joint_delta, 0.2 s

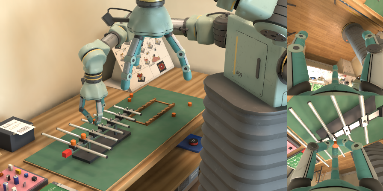R joints 82 58 -93 99 -125 97 36, 485 -354 143, 0 0 -100, -91 41 0, 12, tips 0 -12 146, 12 7 146, -13 7 146. L joints 132 29 -108 67 -109 136 -104, 526 227 534, 0 0 -100, 0 -100 0, 142, tips 0 82 147, 71 -41 147, -71 -41 147. Torso joints 487. Base. Camera 911 1122 906, -35 -85 -40, -92 38 1

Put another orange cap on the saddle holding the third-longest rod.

R494490501486498493500488t500508496i487494494m511494494 L500500500501500500500500 B500500500
